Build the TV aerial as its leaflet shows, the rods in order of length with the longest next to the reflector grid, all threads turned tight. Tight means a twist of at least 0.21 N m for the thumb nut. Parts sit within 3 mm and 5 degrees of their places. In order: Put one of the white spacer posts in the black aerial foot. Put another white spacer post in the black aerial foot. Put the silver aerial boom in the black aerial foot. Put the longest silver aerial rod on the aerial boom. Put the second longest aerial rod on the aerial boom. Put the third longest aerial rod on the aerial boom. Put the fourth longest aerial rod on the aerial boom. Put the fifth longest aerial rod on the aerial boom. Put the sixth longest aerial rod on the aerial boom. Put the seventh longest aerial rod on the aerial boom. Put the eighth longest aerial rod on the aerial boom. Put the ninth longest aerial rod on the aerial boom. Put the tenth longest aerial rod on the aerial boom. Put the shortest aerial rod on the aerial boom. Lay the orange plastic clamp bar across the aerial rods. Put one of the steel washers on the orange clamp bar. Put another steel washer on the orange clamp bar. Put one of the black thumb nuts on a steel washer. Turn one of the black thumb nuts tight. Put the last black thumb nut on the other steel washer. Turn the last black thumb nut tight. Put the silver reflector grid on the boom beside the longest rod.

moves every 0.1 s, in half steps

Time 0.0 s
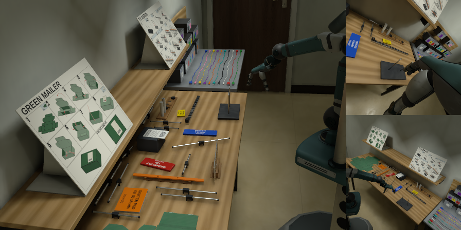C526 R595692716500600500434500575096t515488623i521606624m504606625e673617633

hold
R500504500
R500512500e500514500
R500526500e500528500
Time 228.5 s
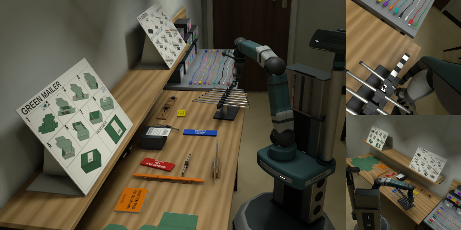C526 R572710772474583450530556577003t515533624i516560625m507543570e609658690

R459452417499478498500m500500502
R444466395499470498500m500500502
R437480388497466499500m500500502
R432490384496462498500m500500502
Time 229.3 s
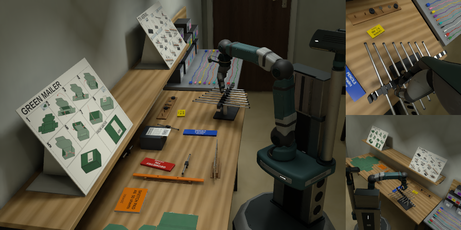C526 R548703729502582443491557582004t515533624i516560625m507544574e614654670

R426520386499452498500
R425524384499452498500
R425528384499452498500
R426530386499452498500
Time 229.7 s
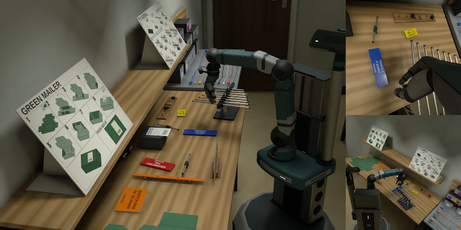C526 R534707706523581447465558574004t515533624i516560625m507544575e613654669

R429534386499454498500
R429536386499456498500
R430538385499456498500
R432540387500458500500
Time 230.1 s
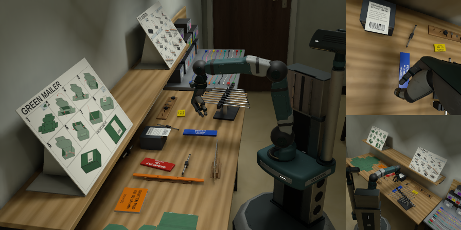C526 R521714683540581456445559559004t515533624i516560625m507544575e605655669

R433542386500460500500
R433544386500462500500
R433548386500464500500
R436548386500464500500
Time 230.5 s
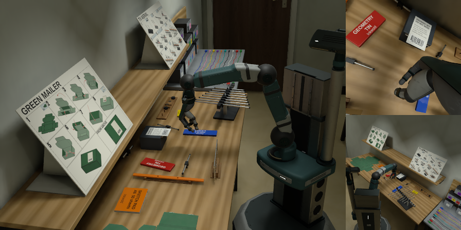C526 R508722661551580469431560541004t515533624i516560625m507544575e592658667

R439550391500468500500
R444550395500470500500
R453548409500476500500
R465546422500480500500
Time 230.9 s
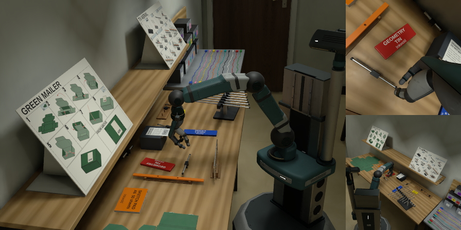C526 R497732640557580481425560526004t515533624i516560625m507544575e578664660

R481542443499484503500
R498536465499490503500
R507526486
R507514496500500500500
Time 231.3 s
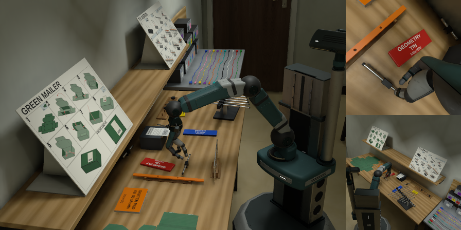C526 R496739632558580485422560520004t515533624i516560625m507544575e574666657

hold
hold
hold
R506508498
R512518497500498500500
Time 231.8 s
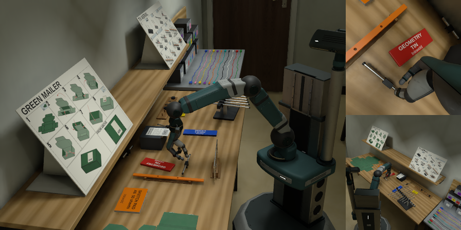C526 R496740632558580485422560520004t515533624i516560625m507544575e575666657

R517522496
R513520498500498500500
R508510497
hold
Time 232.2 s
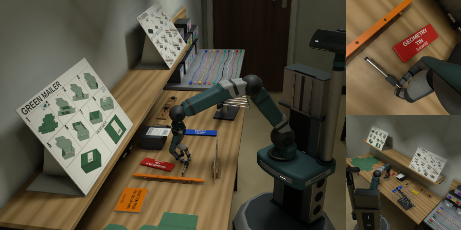C526 R499744631558580486422560519004t515533624i516560625m507544575e576665657

hold
hold
Rt500504500i500496500
hold
Ri500495500
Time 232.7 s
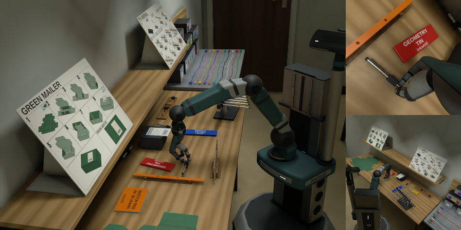C526 R499744631558580486422560519000t515536624i516558626m507544575e576665656

Rt500503500i501495500
Rt500501500i500498499
Rt501505498i501495497m500500498
Rt501507497i501493497m500500497
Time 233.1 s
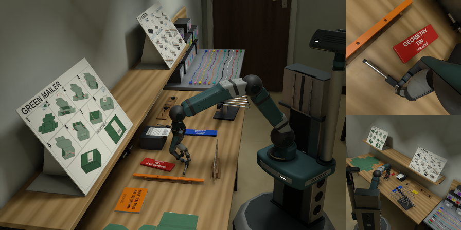C526 R499744631558580486422560519000t515537624i516556625m507544574e576665656

Ri501494498m500500497
R503488505t501507498m500500497
R505466511500502500500i501494498m500500497
R513450530500508500500m500500497
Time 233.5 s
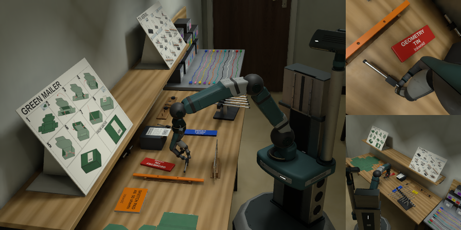C526 R500740633558580485422560519000t515537624i516556625m507544570e578665657

R524448551500514500500
R534452569500518500500m500500497
R537456574500518500500
R533462572500518500500
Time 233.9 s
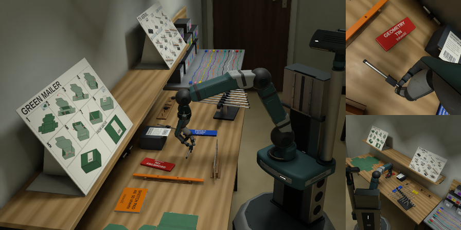C526 R506730646555580478425559529000t515537624i516556625m507544567e587660662

R530468559500516500500m500500497
R519480540499512498500
R509490518
Rm500501498
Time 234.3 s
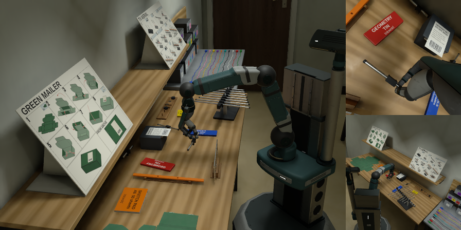C526 R510727653554580474428560534000t515537624i516556625m507544564e592658665

R500500500500500500500
hold
R504494514500504500500
R516484535500510500500
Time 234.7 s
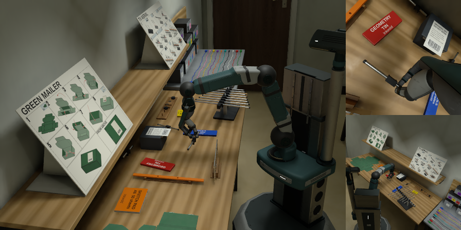C526 R510726655553580473428560536000t515537624i516556625m507545563e593658665

R531472564500518500500
R543462586499526498500
R549456602499534498500
R553456609499538498500
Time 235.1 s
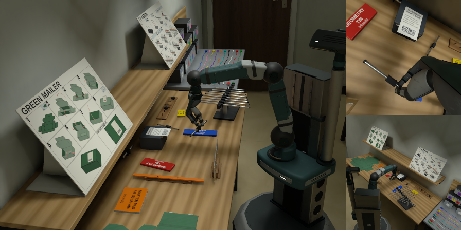C526 R519718672547580463437560549000t515537624i516556625m507545563e602656668

R556456612499540498500
R557458614499542498500
R557460614499544498500
R557462614499544498500
